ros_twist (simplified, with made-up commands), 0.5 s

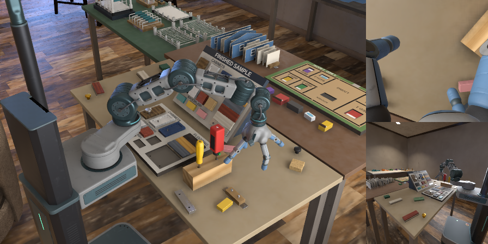R 523 -366 87, 1 0 -100, 34 94 0, 122, tips 0 -71 157, 124 0 138, 0 71 157, -124 0 138. Base. Camera -524 -1092 1137, 55 60 -58, 73 -68 -1

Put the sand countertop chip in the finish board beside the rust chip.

twist: {linear: {x: 0.000, y: 0.000, z: 0.000}, angular: {x: 0.00, y: 0.00, z: 0.00}}
gripper: {position: 0.122}
thumb: {thumb_x: 0.000, thumb_y: 0.000, thumb_z: 0.000}
index: {index_x: 0.000, index_y: 0.000, index_z: 0.000}
middle: {middle_x: 0.000, middle_y: 0.000, middle_z: 0.000}
ring: {ring_x: 0.000, ring_y: 0.000, ring_z: 0.000}
cmd_vel: {linear: {x: 0.211, y: -0.001}, angular: {z: -0.026}}
